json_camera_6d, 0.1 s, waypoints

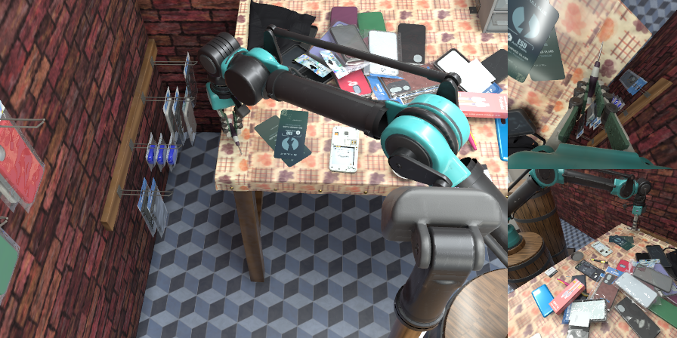R -55 -103 1376, 7 56 83, -95 30 -12, 13. Camera 1116, -7 -55 -83
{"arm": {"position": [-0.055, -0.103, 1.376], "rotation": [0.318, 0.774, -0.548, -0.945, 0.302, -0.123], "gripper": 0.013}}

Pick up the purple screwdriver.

{"arm": {"position": [-0.055, -0.108, 1.370], "rotation": [0.321, 0.773, -0.546, -0.944, 0.303, -0.126], "gripper": 0.000}}
